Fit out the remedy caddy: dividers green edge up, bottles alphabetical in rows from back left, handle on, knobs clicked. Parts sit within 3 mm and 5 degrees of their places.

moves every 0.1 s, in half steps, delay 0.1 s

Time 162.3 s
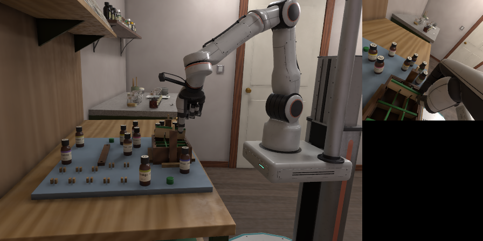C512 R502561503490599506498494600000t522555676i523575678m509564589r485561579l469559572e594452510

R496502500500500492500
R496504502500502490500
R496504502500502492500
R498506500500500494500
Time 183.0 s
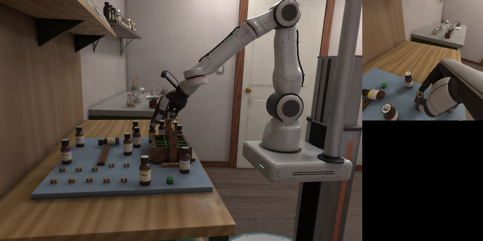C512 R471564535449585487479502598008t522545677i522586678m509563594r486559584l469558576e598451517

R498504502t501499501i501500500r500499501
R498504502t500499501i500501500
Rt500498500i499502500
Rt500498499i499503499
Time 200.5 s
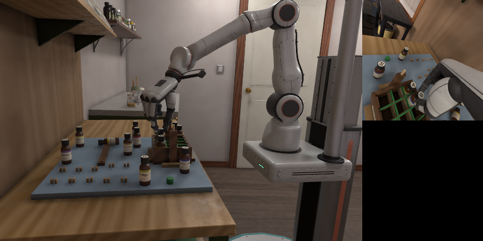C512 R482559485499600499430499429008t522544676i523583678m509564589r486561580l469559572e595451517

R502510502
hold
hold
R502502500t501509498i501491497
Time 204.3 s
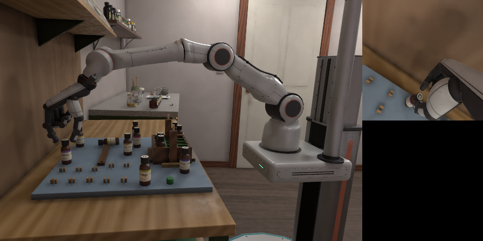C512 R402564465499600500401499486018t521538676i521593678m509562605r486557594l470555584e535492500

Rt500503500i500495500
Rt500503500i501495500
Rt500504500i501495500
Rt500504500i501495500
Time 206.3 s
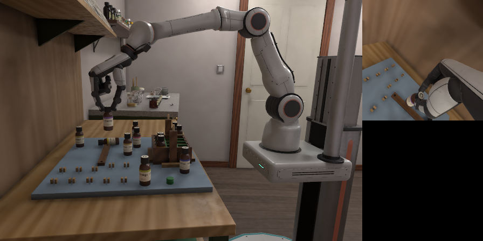C512 R443536480497600500408498460008t521544676i523584678m510563590r486559580l469559573e574457513

R628500548500476496500m500501499r500502499l500501500
R628500548500476496500
R624506546500476494500
R604524539500480494500
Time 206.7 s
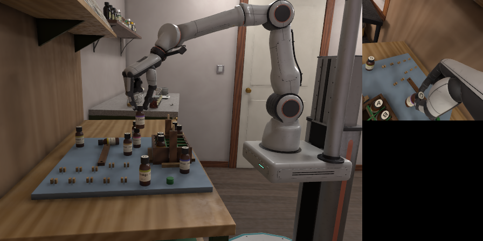C512 R469537490497600500416497445008t521544676i523584678m510564589r486561580l469560572e597451517

R579540530500484494500
R547548518500490494500
R522544509
R506526504
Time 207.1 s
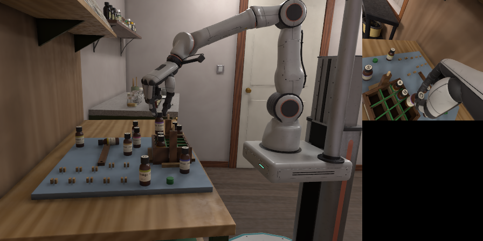C512 R481546495499600500421499439008t521544676i523584678m510564589r486561580l469560572e603450518

R502508502
hold
hold
hold
hold
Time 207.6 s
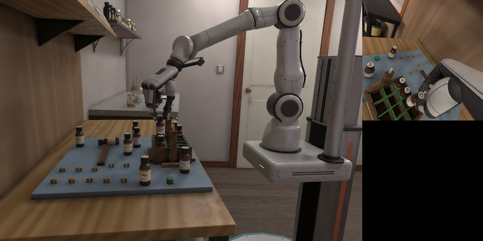C512 R481547495500600500421500439008t521544676i523584678m510564589r486561580l469560572e602450518

R500504500498500502500
R500512502498500504500
R502520502
R502526500
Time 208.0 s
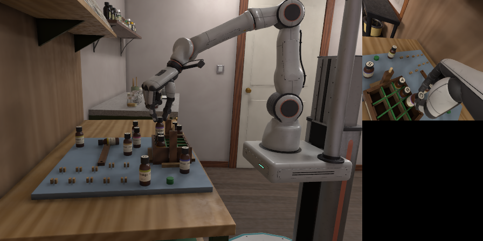C512 R481550495498600499421498439008t521544676i523584678m510564589r486561580l469560572e602450518

R502536500
R502542500
R502540502
R502534500
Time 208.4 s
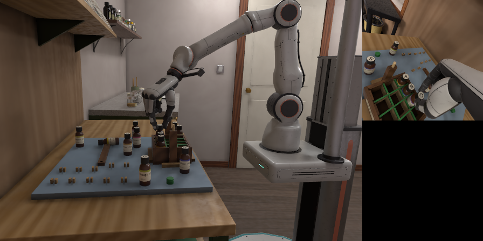C512 R481558495498600499421498439008t521544676i523584678m510564589r486561580l469560572e598451518

R502520500
R502510500t503517496
hold
hold
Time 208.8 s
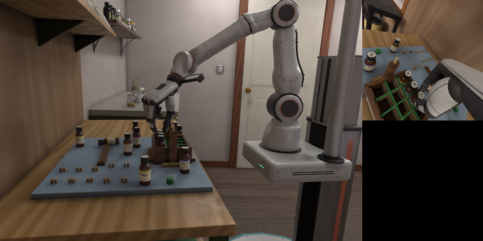C512 R481561495498600499421498439008t522544676i523584678m510564589r486561580l469560572e597451518

hold
R500502502t502512496i501488496
Rt501504499i501496499
R502502500t500499500i500501500
R502502500t500499500
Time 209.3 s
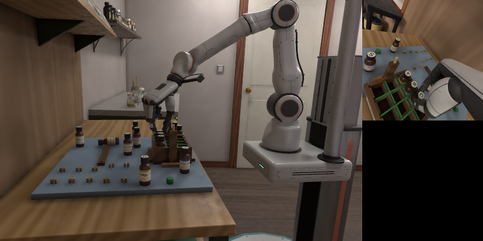C512 R481561495498600499421498439009t522544676i523584678m510564589r486561580l469560572e597451518

R502498500t500498500i500502500
R502492500t500498500i500502500
R500476502t500495500i499507500m500499502r500499502l500499502
R500464502t500490500i499513500m500500503r500500505l500500504
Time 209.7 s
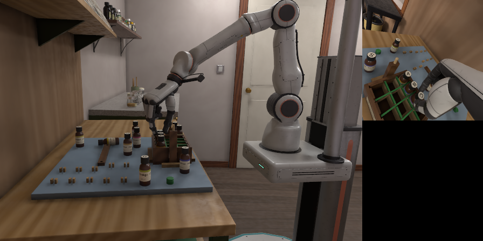C512 R481560495498600499421498439014t522540676i523588678m510564589r486561580l469559573e598451518

R498462502t500492500i499511500m499498510r500499506l500498505
R494470504500506500500t500496500m499499506r500499504l501497508
R476482509500520500500i499502500m499500509r500496506
R459494514500534500500m500500503r500498507l501499503
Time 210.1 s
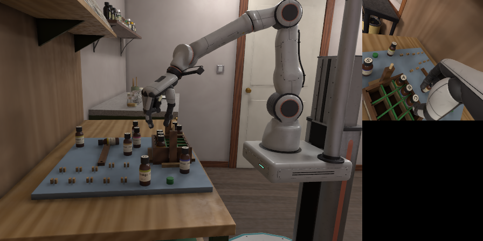C512 R478553496498600499417497444027t522533676i522599678m509562598r486559587l469556581e600451518

R451500516502540498500m500500503r500498505l501500502
R449498518502542500500m500500503r500500503l501500502
R449498516504542500500r500500502
R449498516504542500500m500500503l500499502
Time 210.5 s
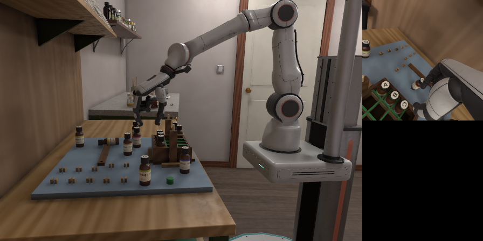C512 R467553499500600500404500472027t522533676i521600678m509562602r486557593l470556584e594451517

R449498516504542502500m500500503
R449498518502542502500
R449498516502542502500
R443500517504546500500
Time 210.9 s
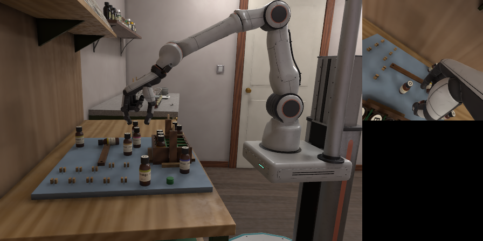C512 R456553502501600500400501503026t522533676i521600678m509562605r486557594l469555585e586453516

R437498521506552500500
R429498525506556500500
R419498528506564500500
R415502528506568500500
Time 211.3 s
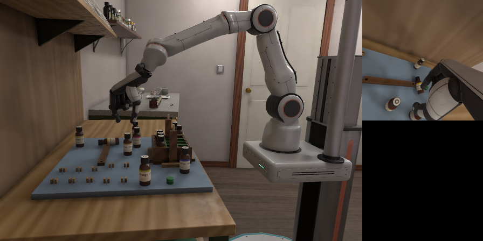C512 R441553507503600501410502544027t522533676i521600678m509562605r486557594l469555585e570459512

R421510526506566500500
R427518524504560500500
R437532521504552500500
R447548519504544500500
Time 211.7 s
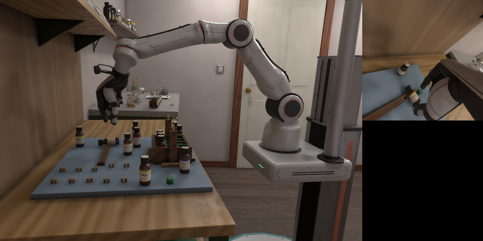C512 R425557512504600501438502579026t522533676i521600678m509562605r486557594l469555585e547475507

R453560516504540500500
R459558516504536500500
R465552512502528500500
R478536509502518500500
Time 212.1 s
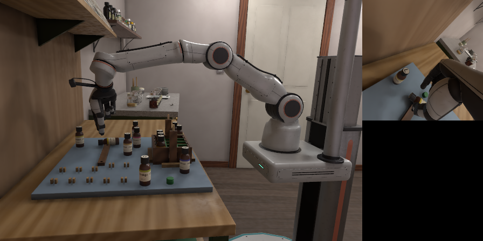C512 R416569515505600502461501592026t522533676i521600678m509562605r486557594l469555585e532496504

R492516504
hold
hold
hold
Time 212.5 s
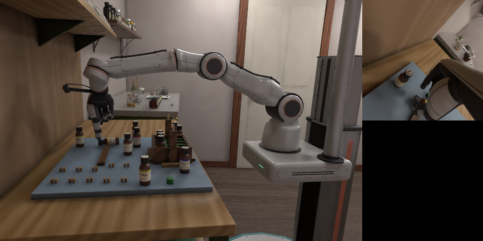C512 R414571516506600502464500593026t522533676i521600678m509562605r486557594l469555585e530500504

R506514504t500505500i500494500
R508528504
R508536504i500494500
R504530502t500504500i500494500
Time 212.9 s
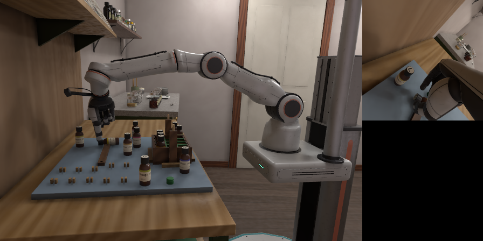C512 R415577516506600502464500593019t522538676i522595678m509562605r486557594l469555585e530499504

R504522502i500494500
R504512502t499504500i500494500
R504504500t499504500i500493500
R502500500t500504500i501493500
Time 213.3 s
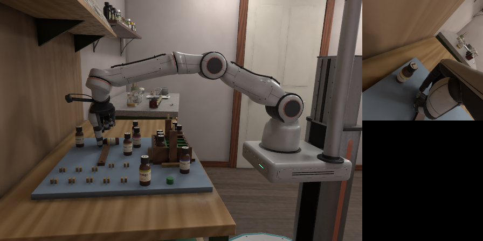C512 R416580516506600502464500593011t521542677i522587679m509562605r486557594l469555585e530500504

Rt500504500i501493500
Rt500501500i500497499
Rt501504499i501495498m500500497r500500497l501501498
Rm500499495r500500496l501501496
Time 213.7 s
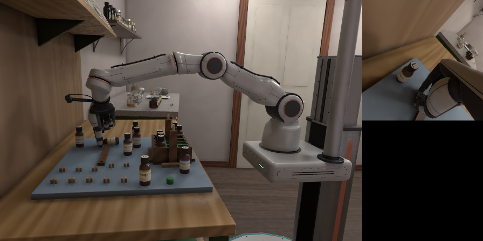C512 R415580516506600502464500593009t521542677i522584678m509562605r486557593l469555584e530500504

Rt501507499i501494499m500500495r500500496
Rm500500495r500500496l501501496
hold
Rm500500496r500501497l500501497
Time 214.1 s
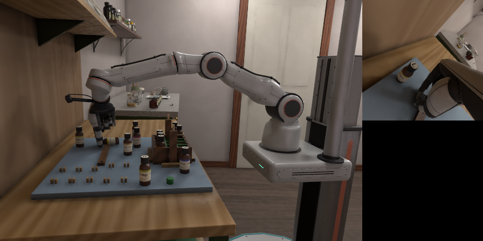C512 R415580516506600502464500593008t521543677i523584679m509562598r486557588l470557579e530500504

R504492502
R504486502r499501498
R506480502
R510478504
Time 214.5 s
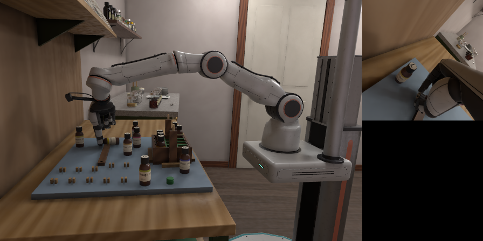C512 R416578516505600502464500593009t521543677i523584679m509562596r486558586l469557578e530498504

R514472507
R516466507
R522464507
R526466509
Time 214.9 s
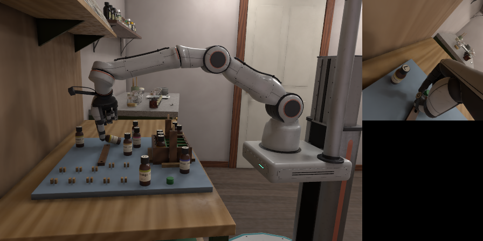C512 R419572518505600502464500593009t521543677i523584679m509562596r486558586l469557578e534492505

R529468511
R531472514498502502500
R533476514495502512500
R535482516491500524500
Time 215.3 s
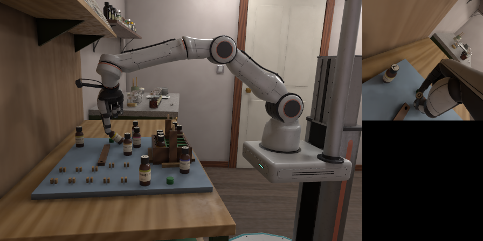C512 R425567520501600501464500593009t521543677i523584679m509562596r486558586l469557578e541482507

R537484514488500531500
R537488514486500535500
R535492514486500535500
R535496516486500533500
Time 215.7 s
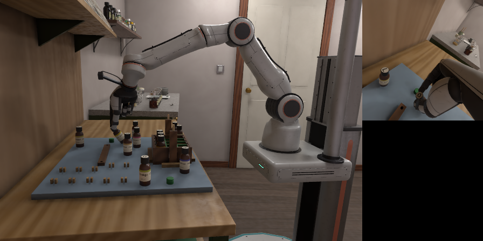C512 R431564522476597491464500593009t521543677i523584679m509562596r486558586l469557578e558466511

R533498514486500533500
R531500512488502531500
R531502512489502529500
R530502509489500527500
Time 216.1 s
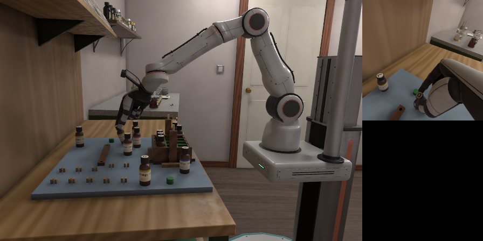C512 R436564525454587483464500593009t521543677i523584679m509562596r486558586l469557578e571459514

R524502509491500524500
R518502507493500518500
R510502504496502510500
hold
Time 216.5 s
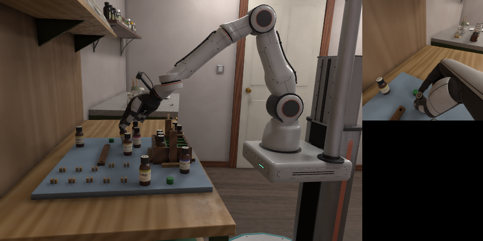C512 R439564526443579478464500593009t522543677i523584679m509562596r486558586l469557578e575456516

R502500500
hold
hold
R506500502
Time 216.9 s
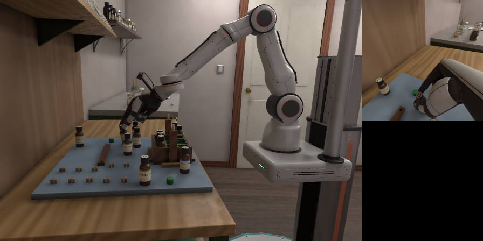C512 R439564526443579478465500594009t522543677i523583679m509562596r486558586l469557578e575456516

R512502505
R516502509
R516502509
R514504507
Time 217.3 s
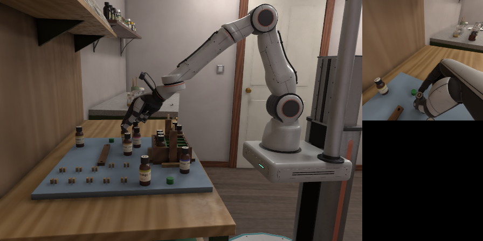C512 R442564527443579478465500594008t522543677i523583679m509562596r486558586l469557578e577456516

R510502504
hold
R502502502
hold
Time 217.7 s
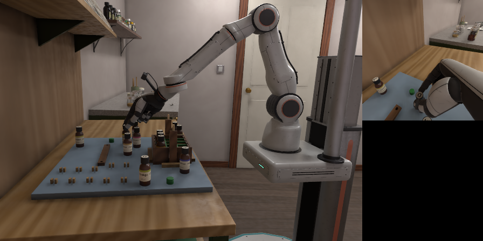C512 R443565527443579478465500594008t522543677i523583679m509562596r486558586l469557578e578455516

hold
R502498500
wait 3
Rt500504499i500497499
Rt500501500i500499500
Rt500499500i500501500
Rt500498500i500501500
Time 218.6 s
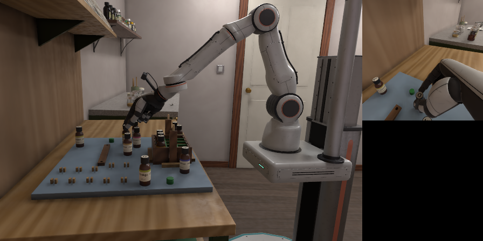C512 R443565527443579479465500594010t522542677i523584679m509562596r486558586l469557578e578455516

Rt500498500i500502500
Rt500498500i499503500
Rt500495499i499509499m500500502r500500502l500499502
Rt500491499i499513499m500499505r500500503
Rt500492499i499513499m500498505r500499506l500500502
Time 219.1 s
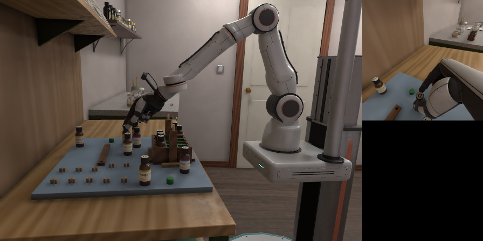C512 R443565527443579479465500594017t522538677i522590678m509562597r486558587l469557579e578455516

Rt500496500m500499505r500499504l501500502
Rt500501500i500503500r500500503l501500502
Rm500501503r500500503l500500502
Ri500499500l500500502
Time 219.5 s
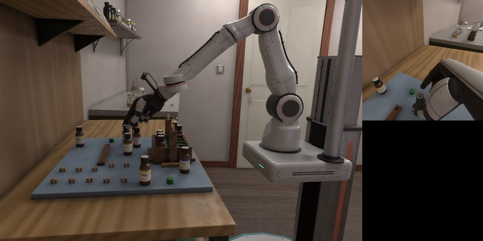C512 R443565527443579479465500594026t522533676i522601678m509561603r486557593l469557582e578455516

Rm500501502l500500502
hold
Rl501499501
Rl501499501
R502498502
R502492502
R502476502
R502456500500496500500
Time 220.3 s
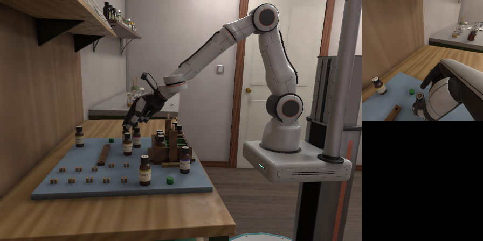C512 R443564527443579479465500594026t522533676i522600678m509561605r486557594l470556584e579455516

R502432500502490498500
R500422502508482496500
R498442502514470495500
R496472500516460493500
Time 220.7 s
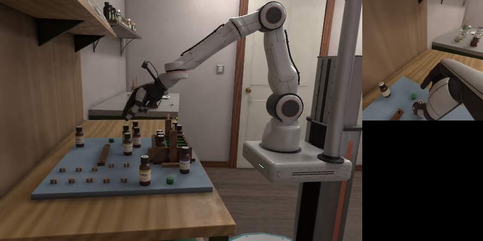C512 R443550527447581476456497590026t522533676i522600678m509561605r486557594l470556584e587453517

R496486502514462493500
R498490502512470495500
R500496500510474496500
R500498500510476496500
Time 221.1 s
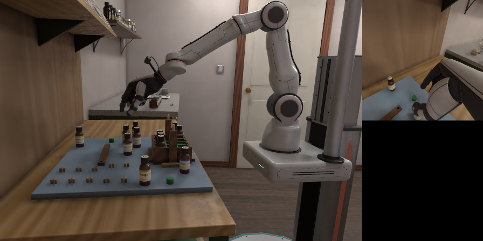C512 R442548527457586473434491574026t522533676i522600678m509561605r486557594l470556584e588453519

R500498500510478496500
R500496500510478496500
R500498500508478496500
R500498500508478496500
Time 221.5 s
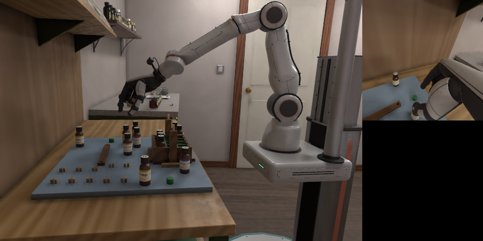C512 R442548527464590473422487562026t522533676i522600678m509561605r486557594l470556584e587453520

R500498500508478496500
R500498500508478496500
R500498500508480496500
R498496498510480496500
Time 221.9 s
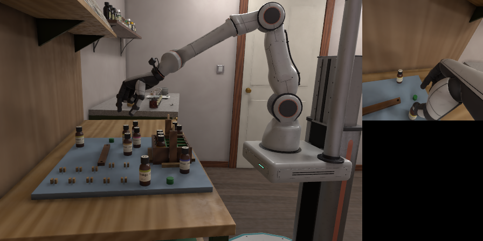C512 R442548527471592474413486547026t522533676i522600678m509561605r486557594l470556584e585453521

R498496498510476496500
R498498498512468495500
R498498498514466495500
R498496496514464495500
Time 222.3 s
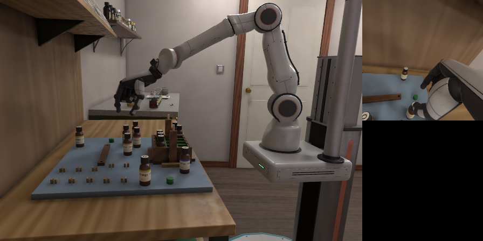C512 R442548527480595478405486528026t522533676i522600678m509561605r486557594l470556584e582454522

R498496496518454493500
R496498496524442491500
R496508494527438489500
R496522494523442489500
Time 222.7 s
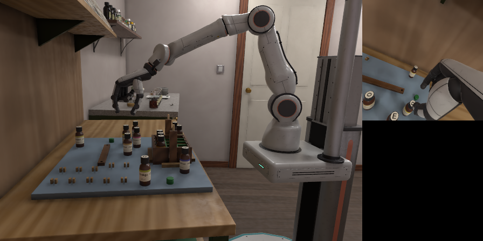C512 R441548526492599489401491490026t522533676i522600678m509561605r486557594l470556584e574457524

R498534496516456493500
R500538500510472494500
R504526500506486498500
hold
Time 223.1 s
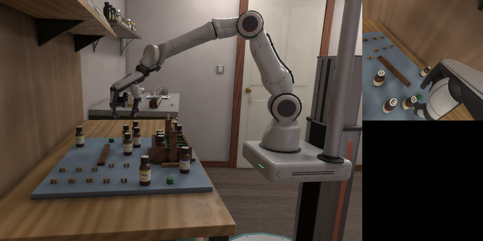C512 R441555526500600499408499462026t522533676i522600678m509561605r486557594l470556584e567461526

R502498500
hold
hold
hold
R504514498t500504500i500496500
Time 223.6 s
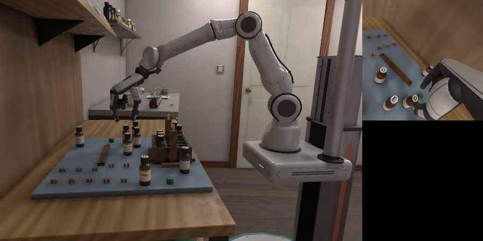C512 R441556526499600500408499461026t522533676i522600678m509561605r486557594l470556584e567461526

R504528496
R504536496t500504500i500495500
R502530500500500500500t500504500i500495500
R504522500i500495500
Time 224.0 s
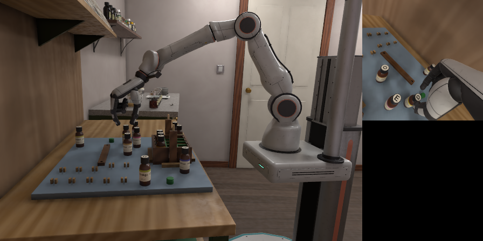C512 R441562526499600500408499461020t522538676i522596678m509561605r486557594l470556584e565462526

R502512500t500503500i500495500
Rt500504500i500495500
Rt499504500i500495500
Rt499504500i500495500
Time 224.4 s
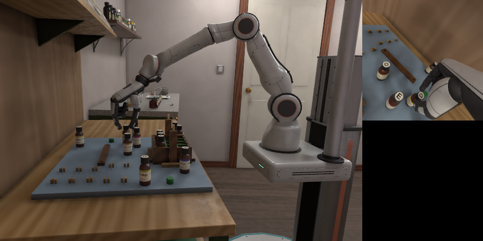C512 R441564526499600500408499461012t522542677i522589678m509562605r486557594l470556584e565462526

Rt499504500i500495500
Rt500501500i500494500
Rt501504499i501496499r500500499
R502496500t502511497i502490496m500500497r500501496l501500497
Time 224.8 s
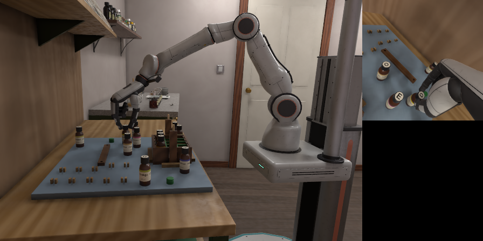C512 R441564526499600500408499461009t521543677i522585679m509562605r486557594l470556584e565462526

R502492500t502518494i503485494m500499495r500500496l501501496
R502478500t501518495m500500495r500500496
R504460500i502484495m500500495r500500496l501501496
R506432500m500500495r500500496
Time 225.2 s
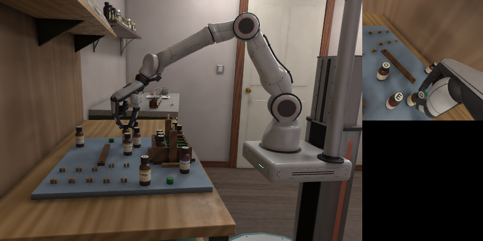C512 R441562526499600500408499461006t521545676i523585678m509562600r486557590l470557580e566461526

R510406496t502517495m500500496r500501496l500501497
R529398485m500500496r500501496l500501497
R553408471m500500496r500501496l500501497
R582438456
